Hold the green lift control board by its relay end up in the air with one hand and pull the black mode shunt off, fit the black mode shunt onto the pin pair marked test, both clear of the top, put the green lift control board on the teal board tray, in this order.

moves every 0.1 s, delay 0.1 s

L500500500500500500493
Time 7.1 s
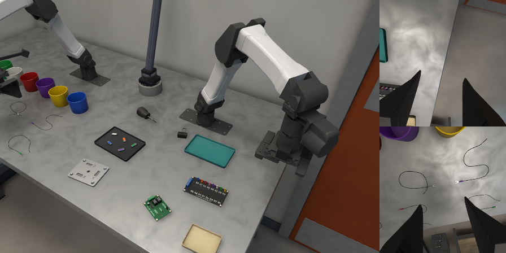C541 R345647463502600503585500448075 L569649387501600499586499448075

L497500497500502499500
L493499493501506499500
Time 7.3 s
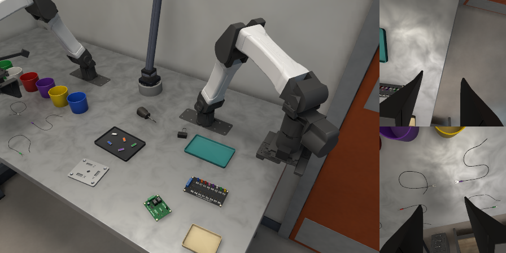C541 R345647463502600503585500448075 L569649387501600499585499448068

L486498488501511497500
L481497483501516496500
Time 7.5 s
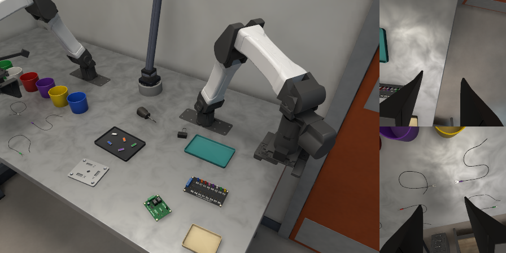C541 R345647463502600503585500448075 L567649385502600500583498444068

L476497481502519495500
L475497481502520495500
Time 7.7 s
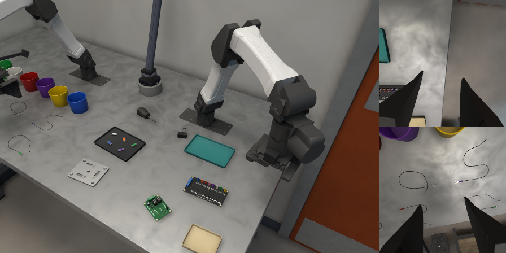C541 R345647463502600503585500448075 L563649381505600500575496435068

L474497481501520495500
L474497483501520495500
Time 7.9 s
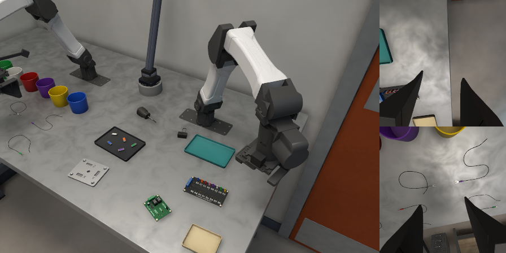C541 R345647463502600503585500448075 L558648378509600501566495425068

L472497484501520494500
L471498484501520494500
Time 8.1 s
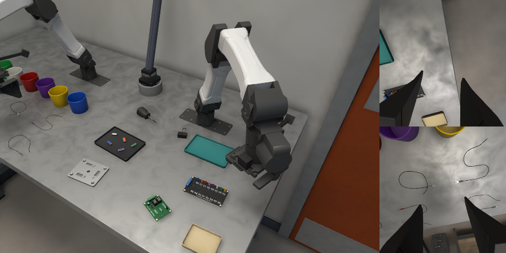C541 R345647463502600503585500448075 L553648374512599500555494417068

L469499484501520494500
L469498485501520495500
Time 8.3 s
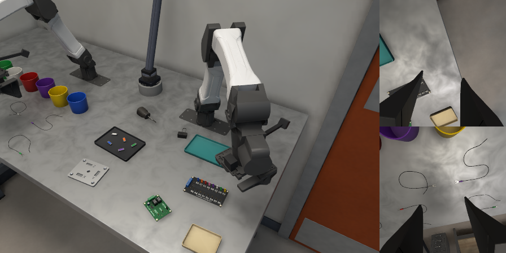C541 R345647463502600503585500448075 L547648371516599499542492410068

L468498486501520495500
L466499487501520494500
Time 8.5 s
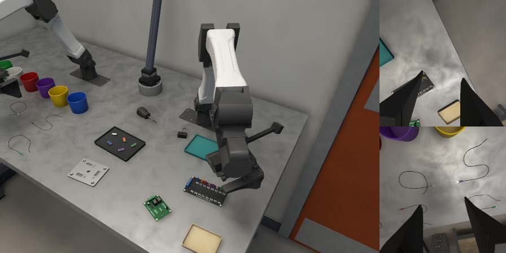C541 R345647463502600503585500448075 L540648368519598497530492405068

L465500487500520494500
L464501487500520494500
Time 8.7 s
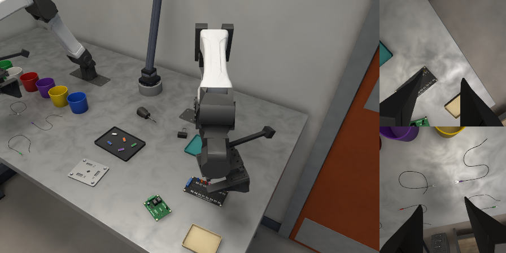C541 R345647463502600503585500448075 L534648365522597495516491402068

L464501488500520494500
L463500490501520494500
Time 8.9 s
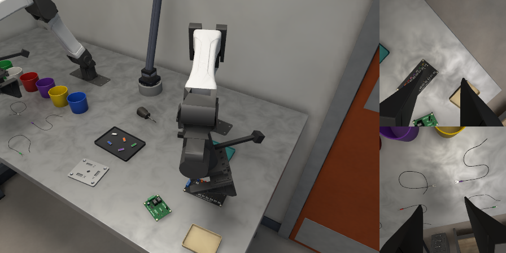C541 R345647463502600503585500448075 L526648363525596492503491400068

L463501492501520494500
L463502495500520494500
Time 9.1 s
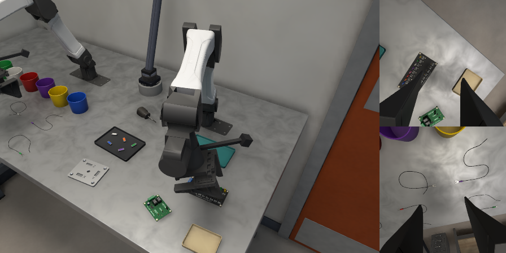C541 R345647463502600503585500448075 L519648361527595488489491401068

L463503497500520494500
L462504498500520493500
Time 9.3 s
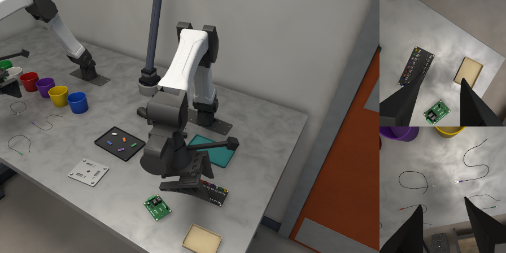C541 R345647463502600503585500448075 L512648360529594484475492403068

L463503499499519493500
L462503501499520494500
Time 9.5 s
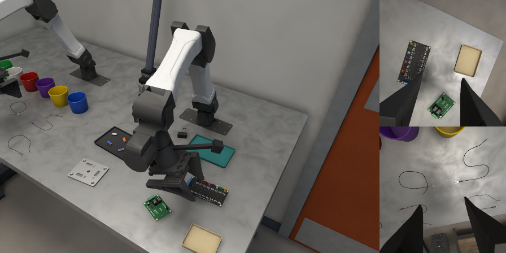C541 R345647463502600503585500448075 L504649360531593480462493408068

L462505504500520494500
L461506506499520494500
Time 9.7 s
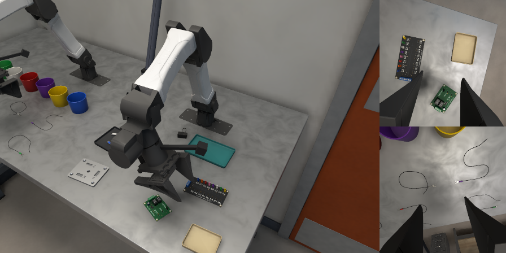C541 R345647463502600503585500448075 L497650360532592476450494414068

L460508508498520493500
L461511509498520493500
